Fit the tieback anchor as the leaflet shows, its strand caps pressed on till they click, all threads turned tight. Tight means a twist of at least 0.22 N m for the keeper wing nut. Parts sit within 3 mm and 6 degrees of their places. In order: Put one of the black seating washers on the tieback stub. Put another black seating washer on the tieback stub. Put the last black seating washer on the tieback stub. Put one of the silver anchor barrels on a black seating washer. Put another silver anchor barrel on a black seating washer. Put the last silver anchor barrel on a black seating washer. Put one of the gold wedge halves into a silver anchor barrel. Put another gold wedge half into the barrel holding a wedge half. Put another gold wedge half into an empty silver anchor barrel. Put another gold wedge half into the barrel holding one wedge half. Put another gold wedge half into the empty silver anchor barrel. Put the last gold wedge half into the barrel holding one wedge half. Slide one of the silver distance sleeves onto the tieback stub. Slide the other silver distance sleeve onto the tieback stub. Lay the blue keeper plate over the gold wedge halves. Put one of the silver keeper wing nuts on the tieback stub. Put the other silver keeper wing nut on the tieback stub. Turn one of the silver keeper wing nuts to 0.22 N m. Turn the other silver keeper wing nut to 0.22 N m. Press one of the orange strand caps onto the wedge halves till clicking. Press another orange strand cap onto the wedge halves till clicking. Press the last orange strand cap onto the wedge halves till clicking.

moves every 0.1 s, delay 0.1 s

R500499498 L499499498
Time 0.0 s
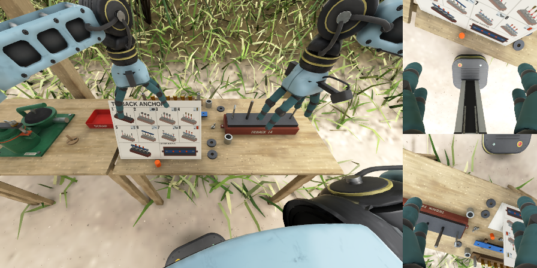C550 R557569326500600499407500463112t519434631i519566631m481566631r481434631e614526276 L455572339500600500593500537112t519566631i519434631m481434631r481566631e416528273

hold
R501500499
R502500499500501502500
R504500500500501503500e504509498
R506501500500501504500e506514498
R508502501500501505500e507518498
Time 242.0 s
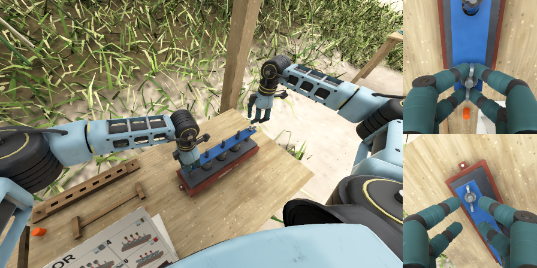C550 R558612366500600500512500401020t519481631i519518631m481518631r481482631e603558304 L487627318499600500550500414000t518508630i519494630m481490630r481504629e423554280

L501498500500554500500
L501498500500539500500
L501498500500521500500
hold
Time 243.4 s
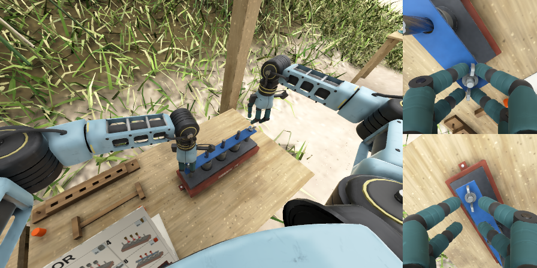C550 R558612366500600500512500401020t519481631i519518631m481518631r481482631e603558304 L487625318500600500497500400014t518517631i519486630m481483630r481513630e423553280

L499489498500462500500t500502500r500505500
L500496498500452500500i500498501m500500501
L500499499500448500500e502495500
Re499497502 L500500499500447500500
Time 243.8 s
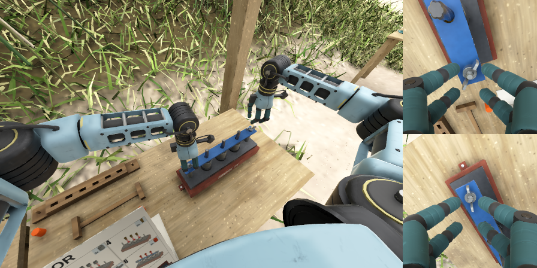C550 R558612366500600500512500401020t519481631i519518631m481518631r481482631e603558304 L488621318500600500540500408025t518521631i519480631m481479631r481521631e423551280

L499499499501446500500
L499499498501446500500
L499499498500446500500
L499500498500446500500
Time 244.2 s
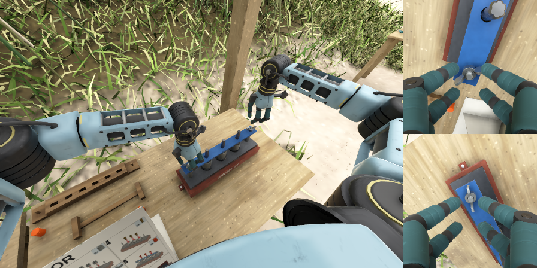C550 R558612366500600500512500401020t519481631i519518631m481518631r481482631e603556304 L487621318500600500586500449026t518521631i519479631m481479631r481521631e423549280

L499500499500446500500
L500500499500447500500
L500499499500447500500
L500499498500447500500
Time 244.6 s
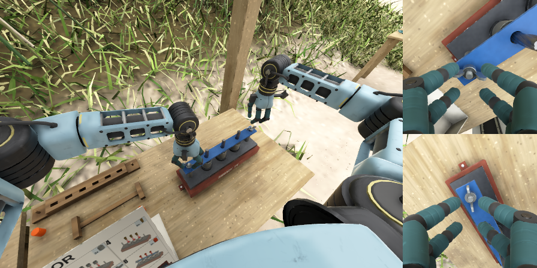C550 R558612366500600500512500401020t519481631i519518631m481518631r481482631e603556304 L487621318500600500599500510026t518521631i519479631m481479631r481521631e423549280

L499499498500446500500
L499499498500446500500
L499499499500446500500
L500500499500447500500
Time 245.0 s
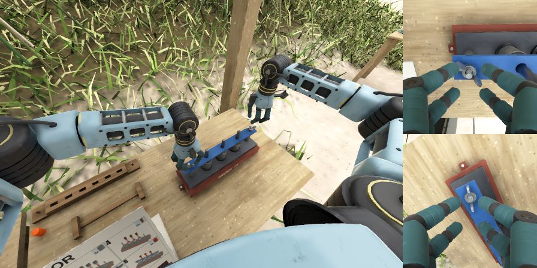C550 R558612366500600500512500401020t519481631i519518631m481518631r481482631e603556304 L487621318500600499574500567026t518521631i519479631m481479631r481521631e423548280

L500500499500447500500
L499502498500451501500
L499505498500458501500
L499512498500472500500
